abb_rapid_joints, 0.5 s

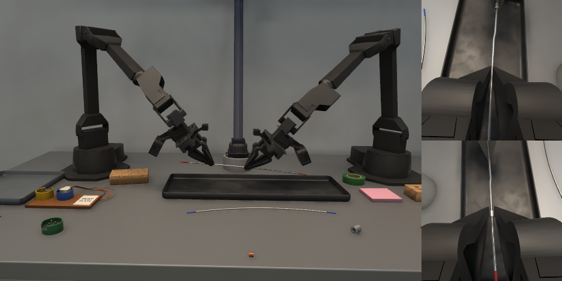R joints 57 2 126 49 32 112, 208 -90 79, -9 60 -80, 99 -1 -12, 7. L joints 64 12 116 -127 -25 -67, 207 18 66, -5 -64 -76, -100 -2 9, 1. Camera 1037 -62 310, -98 -3 -20, -3 100 1
T_ROB_R: MoveAbsJ [57.3,2.0,125.8,48.5,32.0,112.5], vmax, fine, tool0;
T_ROB_R: g_MoveTo 6.8;
T_ROB_L: MoveAbsJ [63.8,12.4,116.0,-127.5,-24.6,-66.6], vmax, fine, tool0;
T_ROB_L: g_MoveTo 1.0;

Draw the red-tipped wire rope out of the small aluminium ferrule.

T_ROB_R: MoveAbsJ [57.3,-1.9,123.0,41.8,37.3,119.5], vmax, fine, tool0;
T_ROB_R: g_MoveTo 0.0;
T_ROB_L: MoveAbsJ [63.8,8.2,113.6,-136.9,-29.2,-57.6], vmax, fine, tool0;
T_ROB_L: g_MoveTo 0.0;
